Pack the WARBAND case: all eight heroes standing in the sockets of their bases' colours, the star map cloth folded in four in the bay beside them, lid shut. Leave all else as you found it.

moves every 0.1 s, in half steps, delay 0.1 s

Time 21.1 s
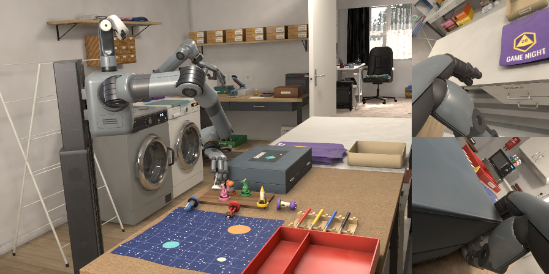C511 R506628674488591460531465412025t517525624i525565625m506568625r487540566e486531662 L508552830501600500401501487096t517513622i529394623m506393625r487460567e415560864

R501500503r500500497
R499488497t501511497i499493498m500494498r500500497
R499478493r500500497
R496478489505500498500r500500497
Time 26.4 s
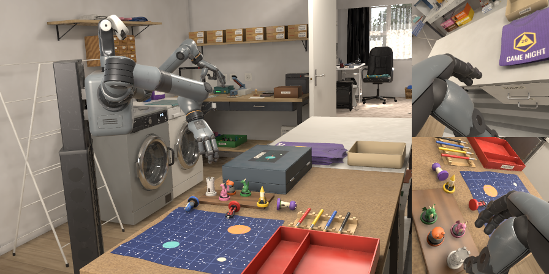C511 R499599654509599509528506404048t517514624i526579624m506579624r487540567e433516618 L508552830501600500401501487096t517513622i529394623m506393625r487460567e415560864

hold
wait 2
R503502508
hold
hold
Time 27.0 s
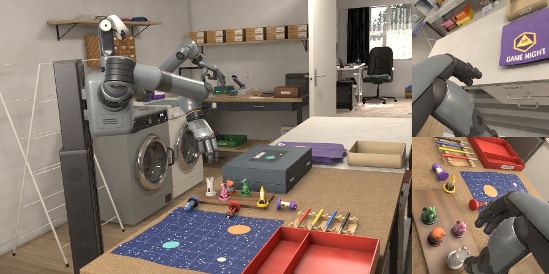C511 R499599655509599509528506404048t517514624i526579624m506579624r487540567e434516619 L508552830501600500401501487096t517513622i529394623m506393625r487460567e415560864

hold
R501504507
R506504516505500498500
R515504529510498493500
R523506546516496490500
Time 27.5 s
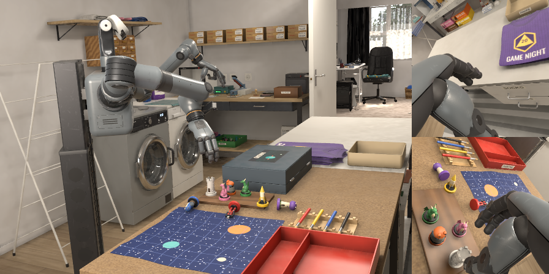C511 R501599657511599512529509405048t517514624i526579624m506579624r487540567e435516619 L508552830501600500401501487096t517513622i529394623m506393625r487460567e415560864

R529508566523494488500
R534506585531494485500
R536504604538492484500
R533502622545492483500
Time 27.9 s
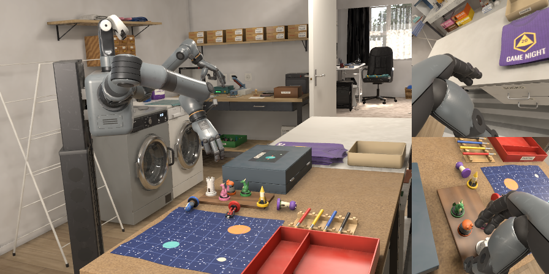C511 R506600672519593530533523409048t517514624i526579624m506579624r487540567e441515621 L508552830501600500401501487096t517513622i529394623m506393625r487460567e415560864

R527496639553494484500e507498503
R519490658562494489500
R509480671571494493500
R495472676577496500500
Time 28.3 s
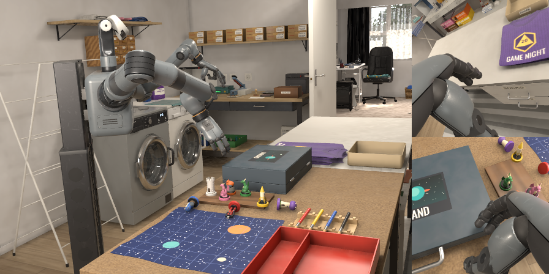C511 R511596708525566571541559431048t517514624i526579624m506579624r487540567e453513627 L508552830501600500401501487096t517513622i529394623m506393625r487460567e415560864

R478462679580496508500e521512507
R464452677582496517500e524512511
R449440672583494524500e522520510
R436432662584494532500e523526508
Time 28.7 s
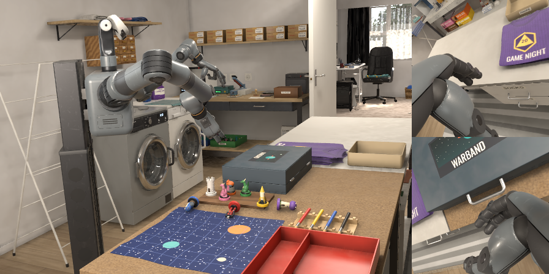C511 R505585741519523595535589471048t517514624i526579624m506579624r487540567e465515636 L508552830501600501401501487096t517513622i529394623m506393625r487460567e415560864

R429426648583494540500e525524513
R431420624581494545500e521506521 L499504502
R432418601577494548500e517498521
R445416583572498546500e514506513
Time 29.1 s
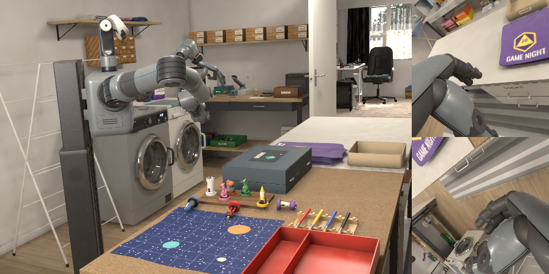C511 R493564767517470594505595530048t517514624i526579624m506579624r487540567e475519645 L508552830501600501401501487096t517513622i529394623m506393625r487460567e415560864

R442420570567494546500e512520508
R455424552561492545500e505516498
R465432535554490542500e498512495
R472442523547490537500e494510489
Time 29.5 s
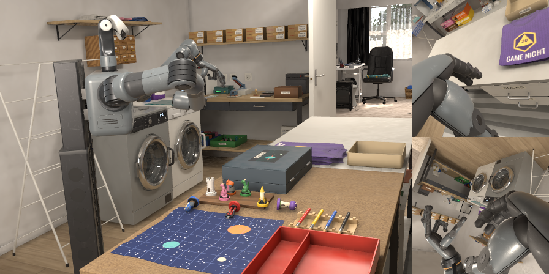C511 R484545779530438573473568569048t517514624i526579624m506579624r487540567e482525654 L508552831501600500401501487096t517513622i529394623m506393625r487460567e415560864

R480452515539492531500e491508481
R486464511531492525500e488504473
R490476508523494517500e485500469
R495486506513498510500
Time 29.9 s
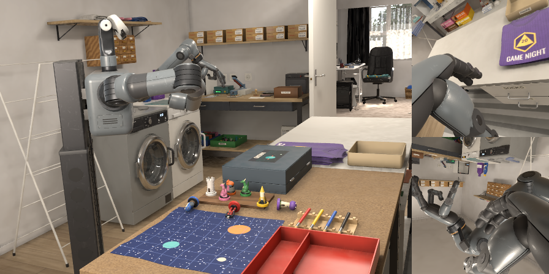C511 R480535780541429557456540581048t517514624i526579624m506579624r487540567e485528658 L508552830501600500401501487096t517513622i529394623m506393625r487460567e415560864

hold
R500502504502500501500
hold
hold
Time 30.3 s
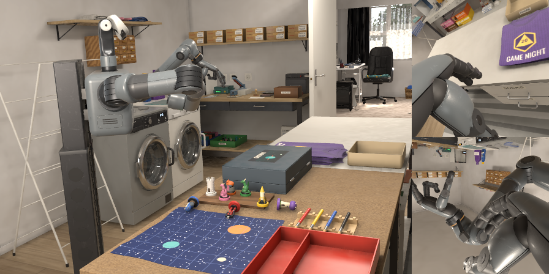C511 R480533780543428554454535582048t517514624i526579624m506579624r487540567e485529659 L508552830501600500401501487096t517513622i529394623m506393625r487460567e415560864

R502502505
R505502504501500503500
R511498500504502511500
R521492496508502521500e473488448
R535486491514504537500e472486450
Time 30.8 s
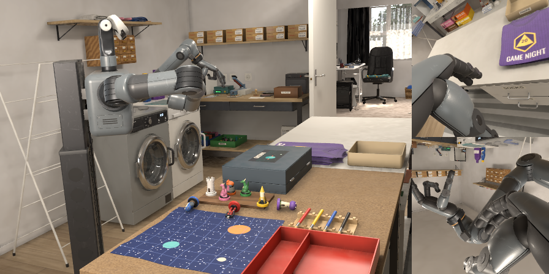C511 R481532779548430553453530583048t517514624i526579624m506579624r487540567e485529658 L508552830501600500401501487096t517513622i529394623m506393625r487460567e415560864

R549484485521506551500e471494443
R561484477528508563500e470498440
R572488467537508574500e467500441
R582496458544512581500e466502439
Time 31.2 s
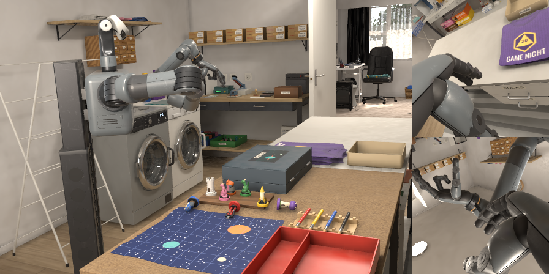C511 R494529774576448539451495587048t517514624i526579624m506579624r487540567e484529656 L508552830501600500401501487096t517513622i529394623m506393625r487460567e415560864

R591506449553516587500e465504436
R594518437561520589500e463506431
R595534426566526587500e461506430
R589548415571534587500e459506435
